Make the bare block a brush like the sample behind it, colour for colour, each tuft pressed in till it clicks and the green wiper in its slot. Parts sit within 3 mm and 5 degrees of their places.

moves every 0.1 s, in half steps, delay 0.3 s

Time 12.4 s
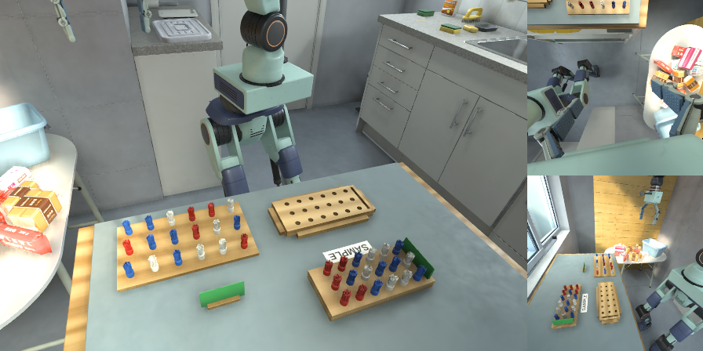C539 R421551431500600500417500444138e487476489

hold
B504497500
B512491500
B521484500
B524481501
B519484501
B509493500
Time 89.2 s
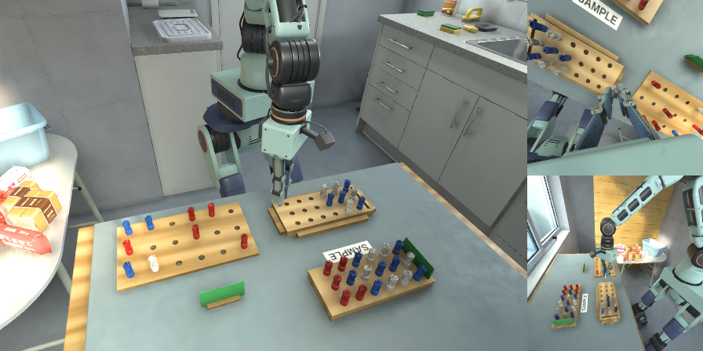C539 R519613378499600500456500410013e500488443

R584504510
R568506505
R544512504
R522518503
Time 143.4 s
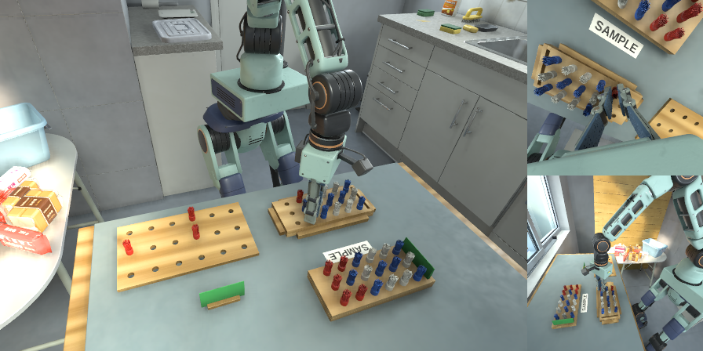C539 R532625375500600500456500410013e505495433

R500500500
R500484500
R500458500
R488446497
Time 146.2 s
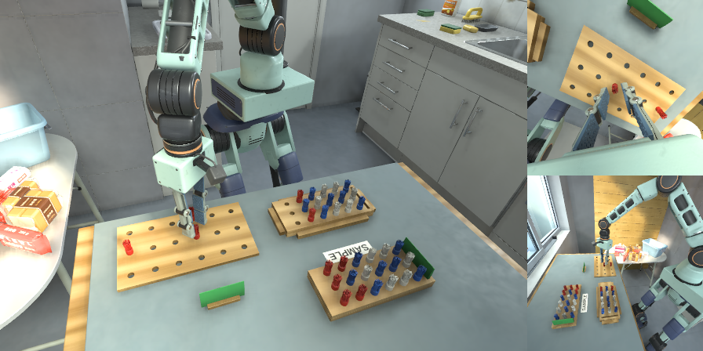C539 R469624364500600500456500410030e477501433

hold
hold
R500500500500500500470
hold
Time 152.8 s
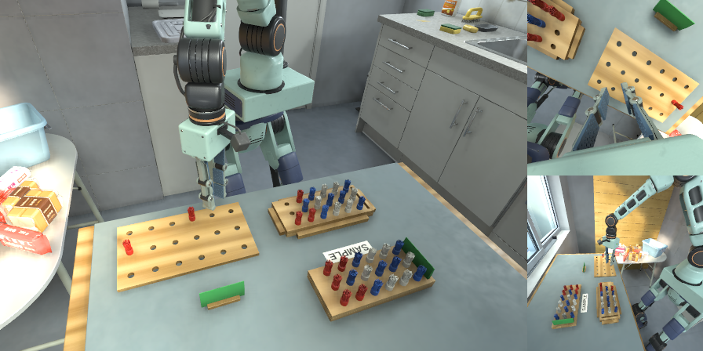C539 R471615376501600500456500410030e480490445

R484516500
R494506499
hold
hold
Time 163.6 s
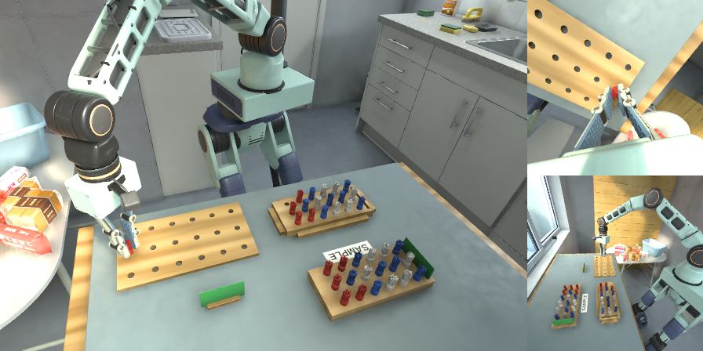C539 R437625353500600500456500410013e462516427

R560470524
R580484536
R591494541
R591498541
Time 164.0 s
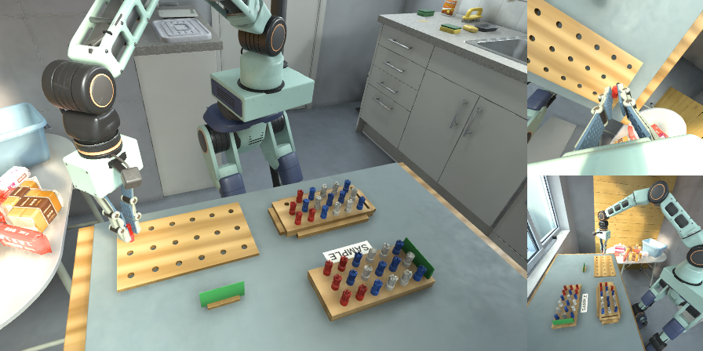C539 R443615355500600500456500410013e467506432

R589500539
R591500541
R589500539
R589500539
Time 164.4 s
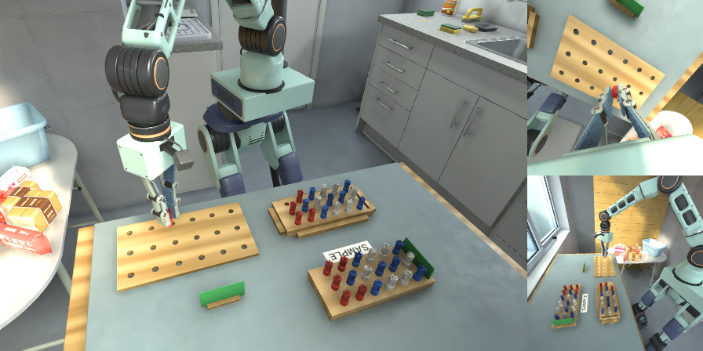C539 R462613363500600500456499410013e476496438

R592500539
R593500541
R589500539
R589500539e529484518
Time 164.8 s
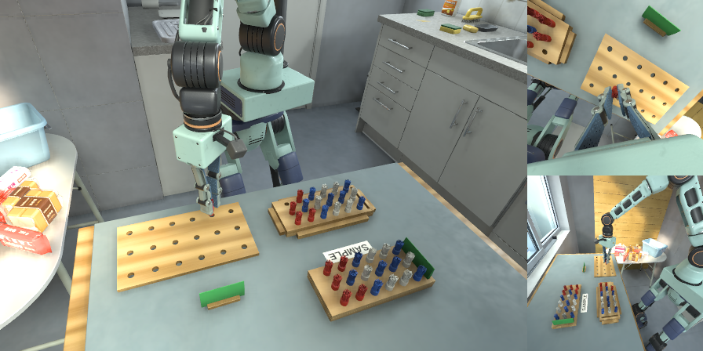C539 R485613373500600500456500410013e485490443

R589500539
R588500537
R576504532
R559508527
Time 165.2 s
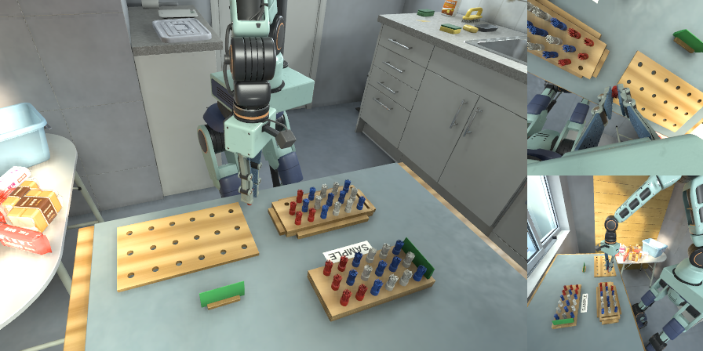C539 R502613380500600500456500410013e493486447

R538514519
R520518510
R507524502
R503530500
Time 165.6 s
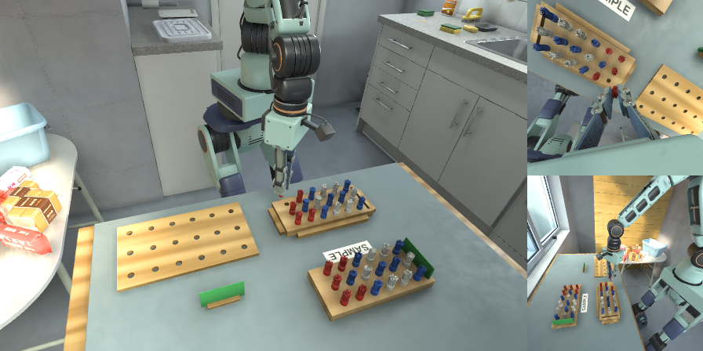C539 R518615387500600500456500410013e498485448

R500530500
R500528500
R500522500
R500516500
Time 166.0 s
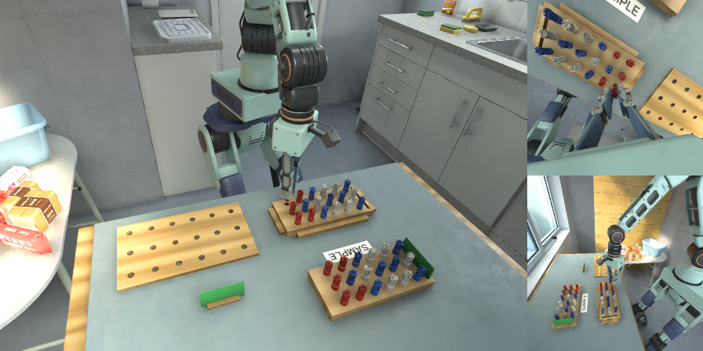C539 R519621388500600500456500410013e499487444

R500508500
hold
hold
R500518500
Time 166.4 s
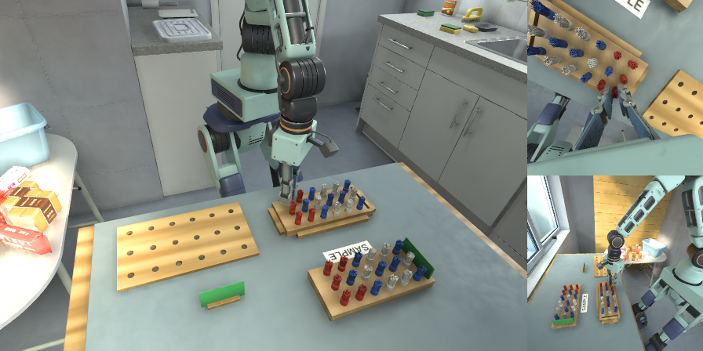C539 R519624388500600500456500410013e499488442

R500528500
R500534500
hold
R500520500
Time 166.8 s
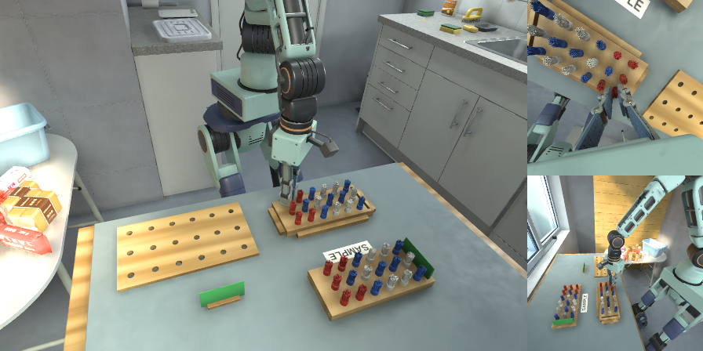C539 R519624388500600500456500410013e499488442

R500508500
R500506500
hold
hold
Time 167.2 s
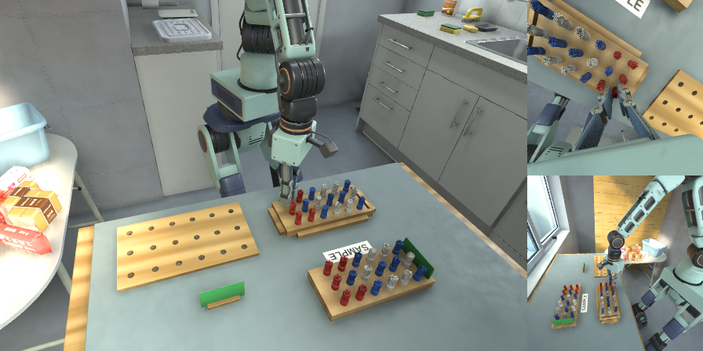C539 R519624388500600500456500410013e499488442

R500504500500500500517
hold
hold
hold
hold
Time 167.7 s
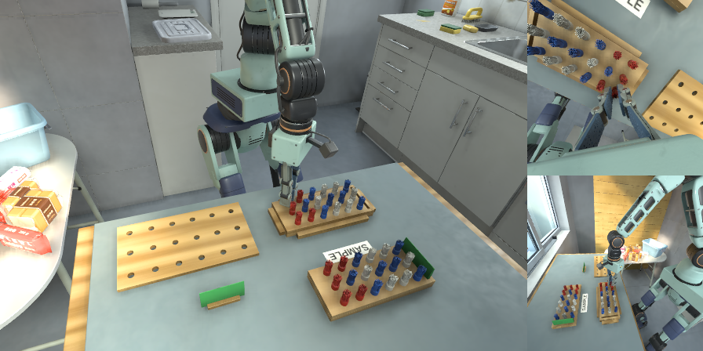C539 R519625388500600500456500410018e499488442

hold
R500486500
R500458500
R495446491
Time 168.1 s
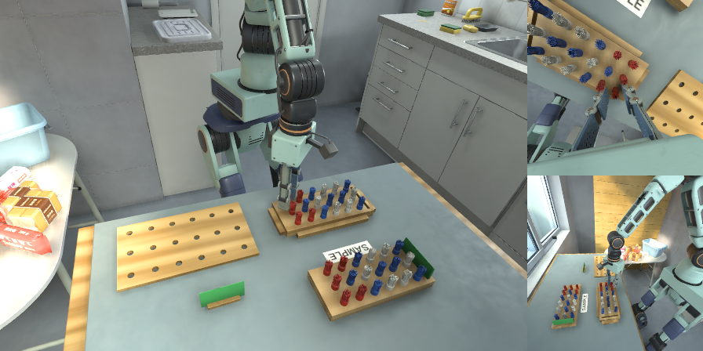C539 R519625388500600500456500410030e499488442

R486454476
R474472454501506502540
R463484430501518502540
R454492416500528500540
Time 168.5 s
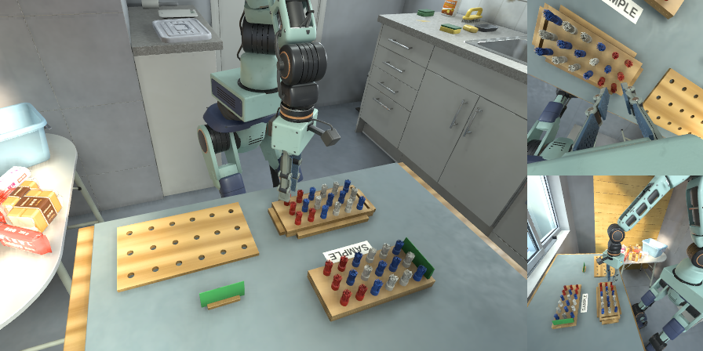C539 R518615385500600500456500410030e498485447

R452498413500532500540
R452500413500532500540
R455500413499530498533
R453500415497530500500
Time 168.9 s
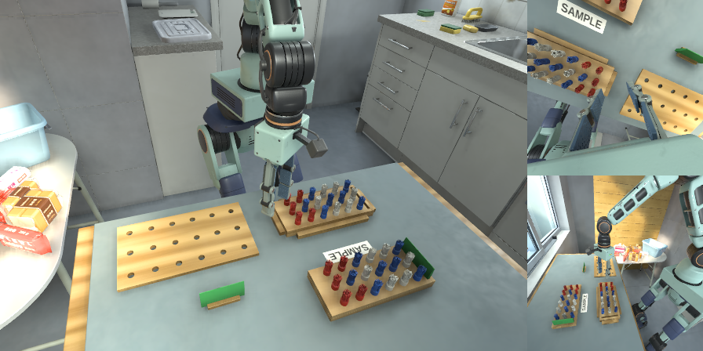C539 R508613368500600501440500420067e496491438

R453500415498530501500
R455502413498530501500e485558448
R453502415498530501500
R455506421498530501500
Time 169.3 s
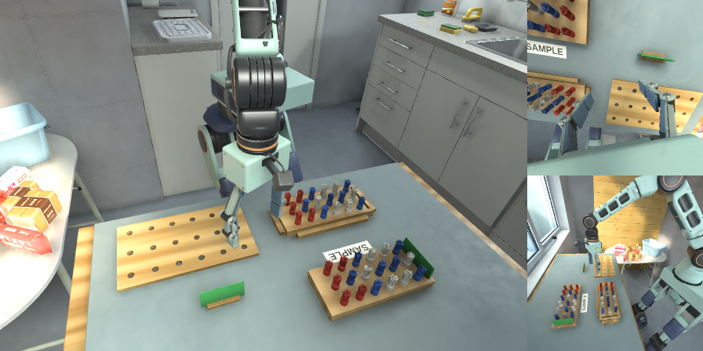C539 R498613350500600501423501436100e493502427

R464516432497530500500
R475526449497530500500
R484530470498530501500
R493526485498524501500
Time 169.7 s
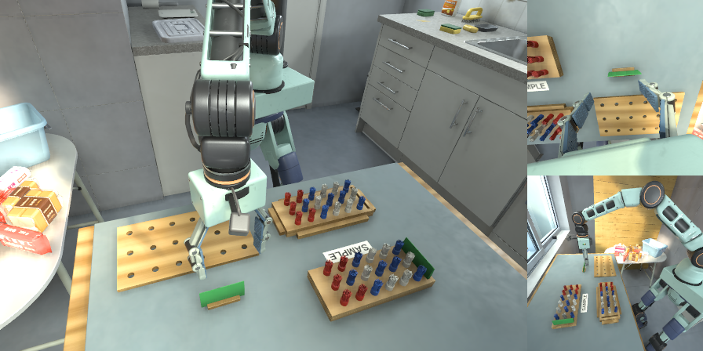C539 R488615333500600501411501455100e491517416

R498516494
hold
R501502502
hold
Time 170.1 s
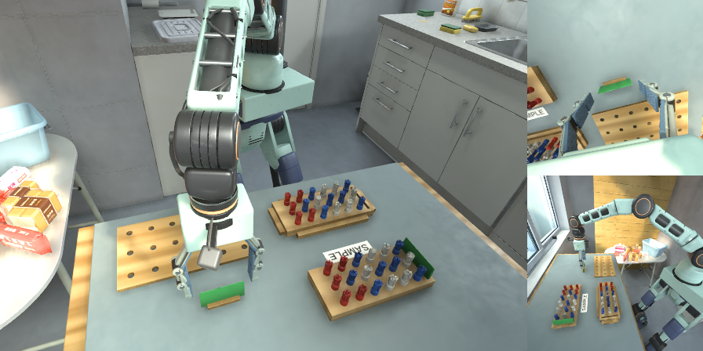C539 R486620328500600501404500471100e491524412

R500500500
hold
R500512500500498500500
R501532502500494500500
R501542502500492500500
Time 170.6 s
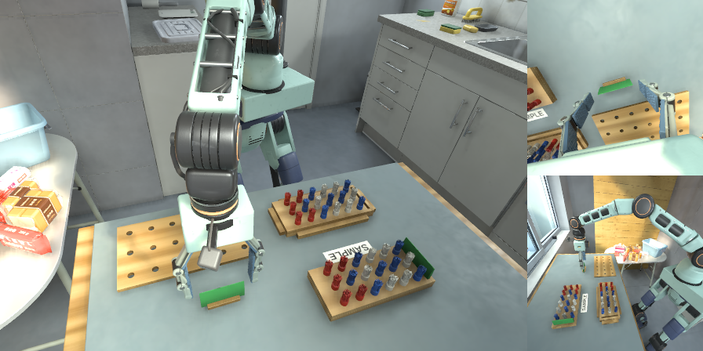C539 R486620329500600500405500470100e491523412

R500532500
R500516500
hold
hold
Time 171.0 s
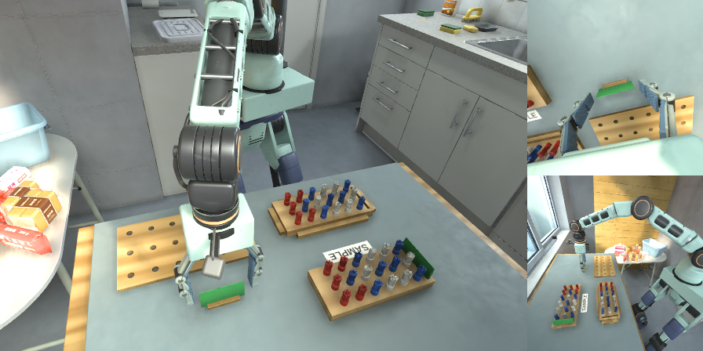C539 R486627329500600500406500466100e491526411

R500500500500500500460
R500500500500500500460
R502500499500500500460
R502500499500500500460
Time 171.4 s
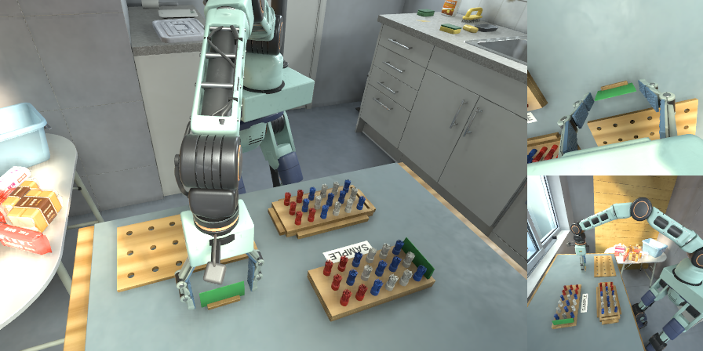C539 R486628329500600500406500466100e491526411

R500500500500500500460
R500500500500500500490
R500500500500500500490
R500500500500500500490
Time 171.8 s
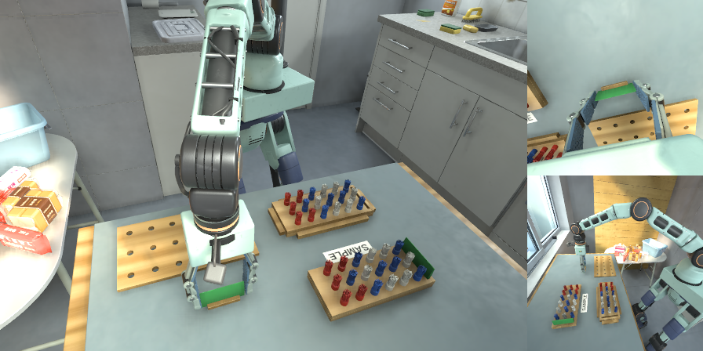C539 R486628329500600500406500466077e491526411

R500502500500500500490
hold
hold
hold
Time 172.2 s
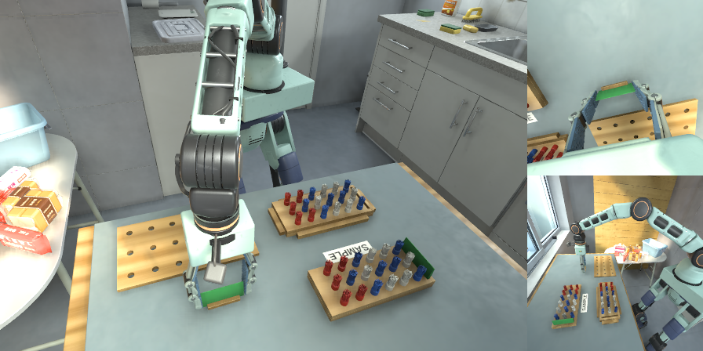C539 R486628329500600500406500466075e491526411

hold
R500472500
R501442502500504500500
R510432510500516500500
R520442519502530499500
R538458531502536499500
R554470546500538500500
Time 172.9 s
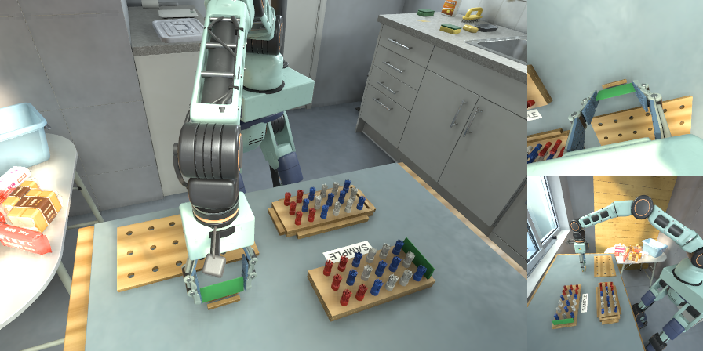C539 R487620329500600500405500469075e492521413

R567484559500536500500
R576492567502538499500
R579498568503538500500
R579500568503536500500
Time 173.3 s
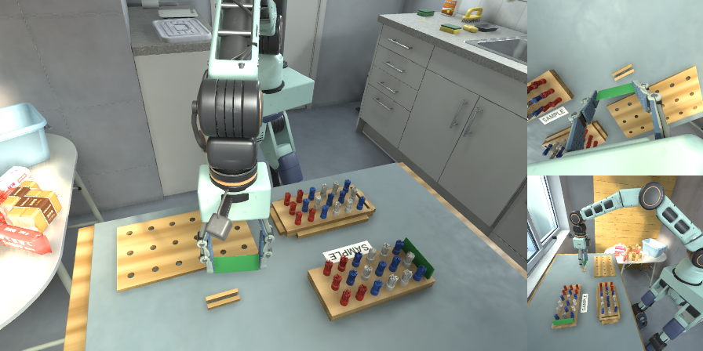C539 R496612337500600500400500496075e498508421

R580500569502536499500
R580500569502538499500
R580498569502538499500
R580500569502538499500
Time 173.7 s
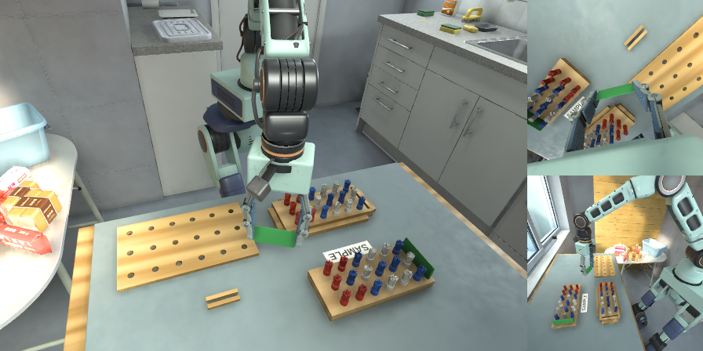C539 R514611352500600500403500524075e508498430

R580500569500536500500
R579500568501536502500e533478538
R580500569503538500500
R579500568502538499500
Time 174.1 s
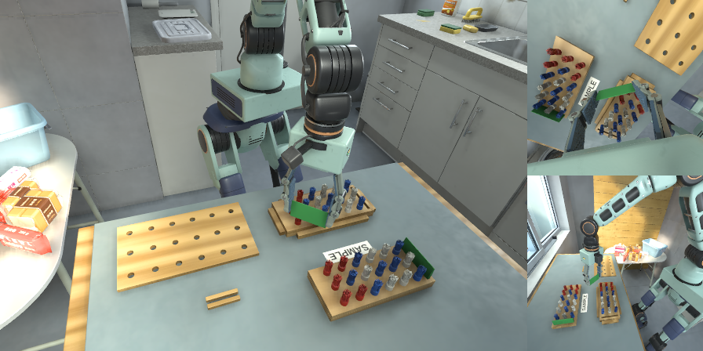C539 R531611367500600500414500551075e517491440

R580500569502538499500
R578500566500536500500
R567500556500538500500
R552500546502538499500
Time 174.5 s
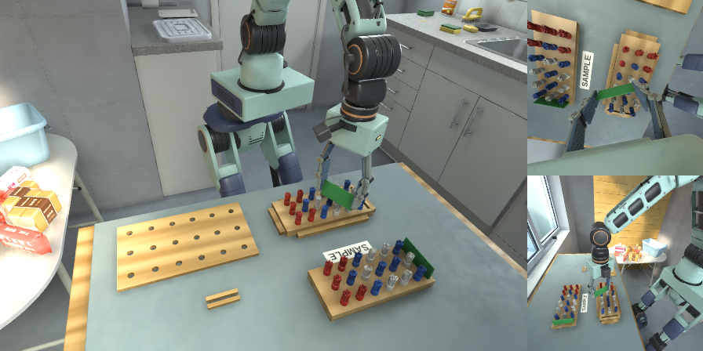C539 R551611384500600500434500576075e524487448

R534508530502536499500
R521518517502534499500
R511522507502522499500
R501520502
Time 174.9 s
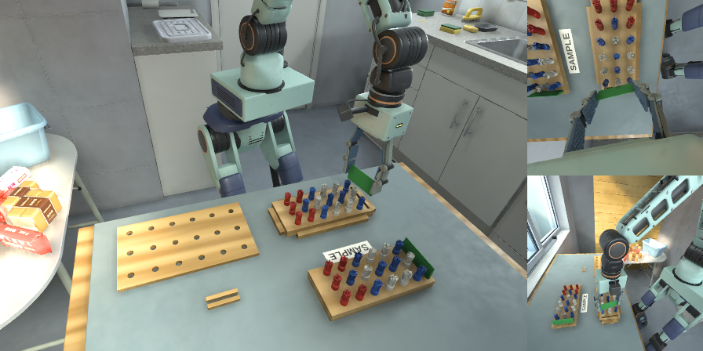C539 R562611393500600500455500589075e530486454

R497512500499500498500
R500506500
hold
hold
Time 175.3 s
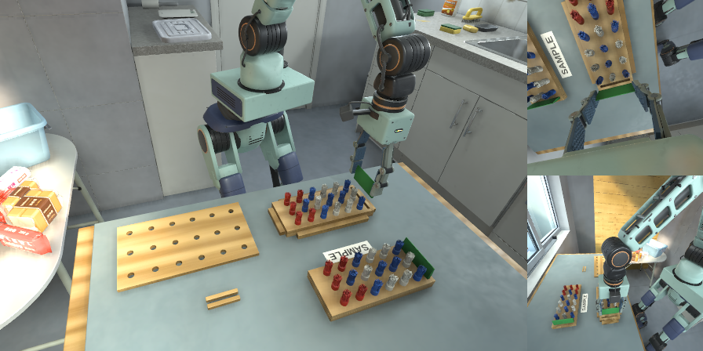C539 R564616395501600500467500594075e532488453

hold
R500514500
R500528500500498500500
R500530500
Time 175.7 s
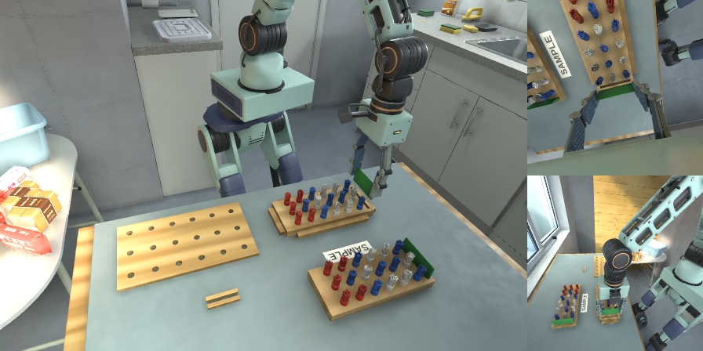C539 R564616395501600500467500594075e532488453

R500522500
R500518500
R500516500
R500518500
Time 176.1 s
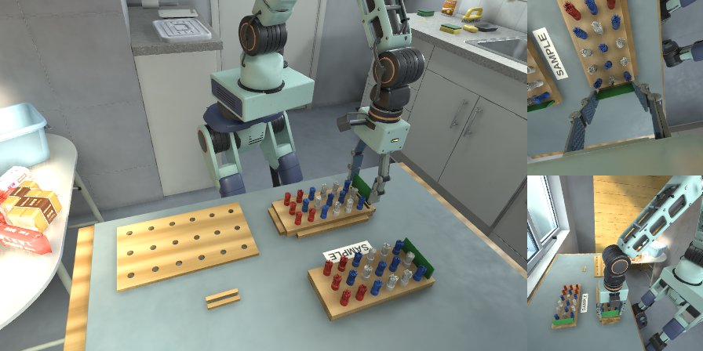C539 R564622395501600500466500594075e534490450

R501520502
R501512502
hold
hold
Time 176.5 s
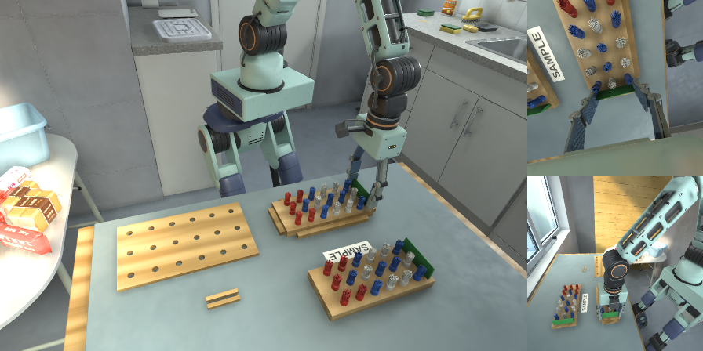C539 R564625395500600500466500594075e535491448

R501506502500500500517
hold
hold
hold
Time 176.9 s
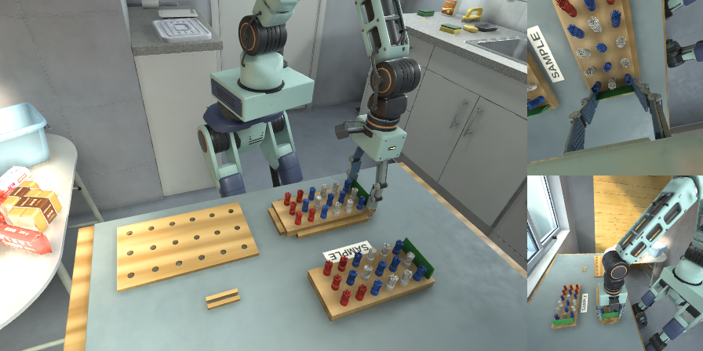C539 R564626395500600501467499594081e535492448

hold
hold
R499486498500500500508
R499462498
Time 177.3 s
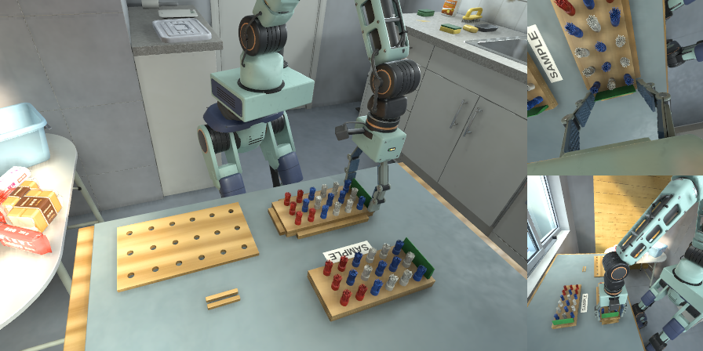C539 R564626395500600500466500594092e535492448

R500438503500500500540
R497420510500500500538
R493412521
R488408533
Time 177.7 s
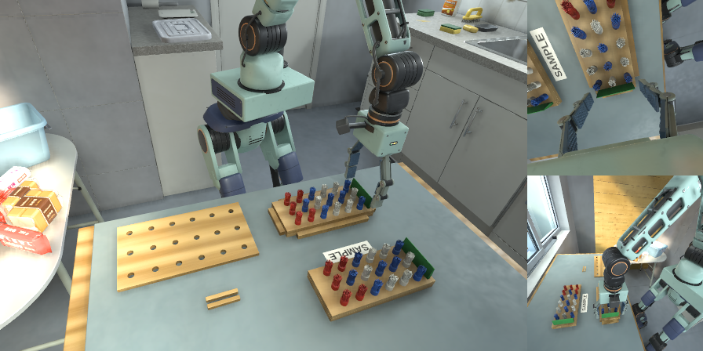C539 R564618395501600500466500594107e533488452

R483414544
R481422550
R482436548501500502500
R487454538
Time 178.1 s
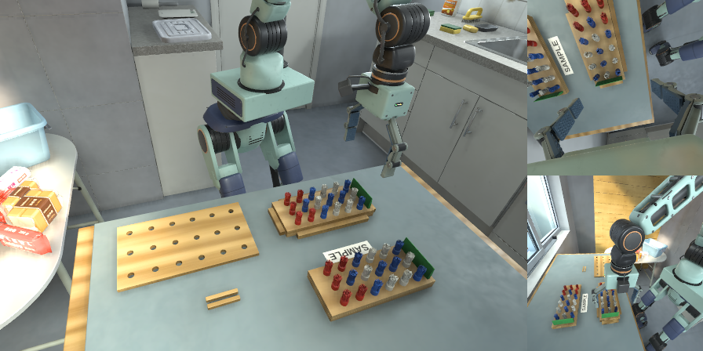C539 R561596403501600500467501594138e524480465

R491474525
R496492511
hold
hold
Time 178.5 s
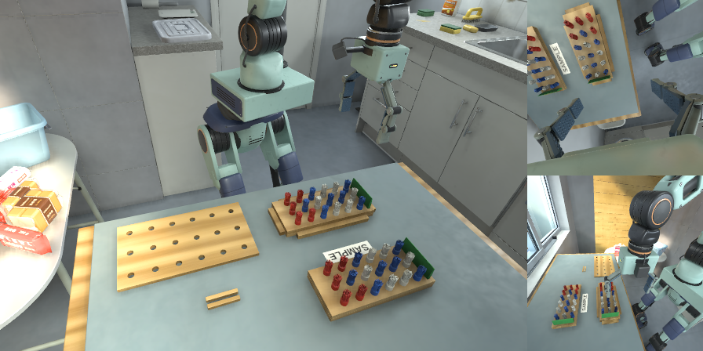C539 R559588410501600500466501594138e516476475

hold
hold
hold
hold
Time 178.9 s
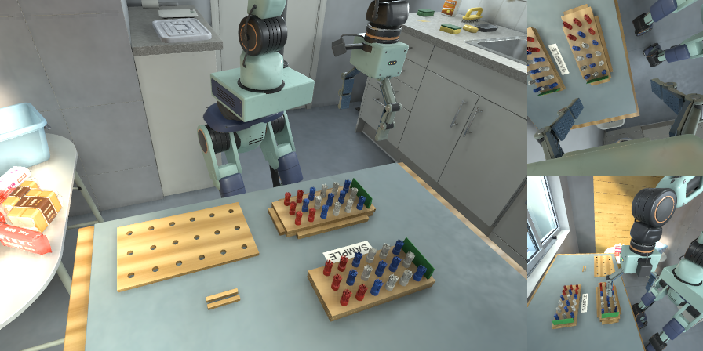C539 R559588410500600500466500594138e516476475

hold
hold
hold
hold
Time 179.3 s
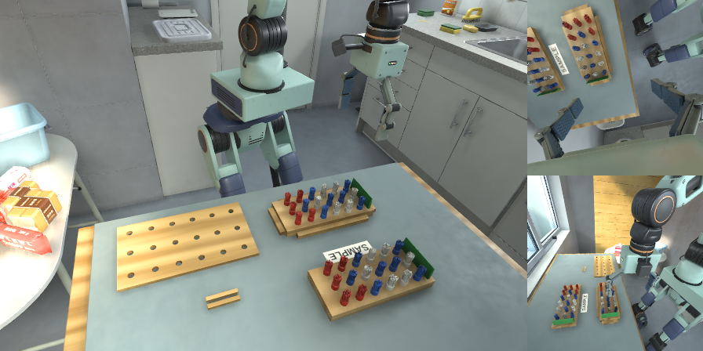C539 R559588410500600500466500594138e516476475

hold
hold
hold
hold
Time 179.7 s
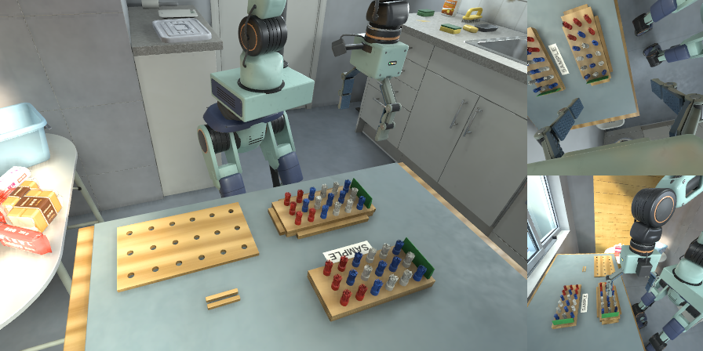C539 R559588410500600500466500594138e516476475

done
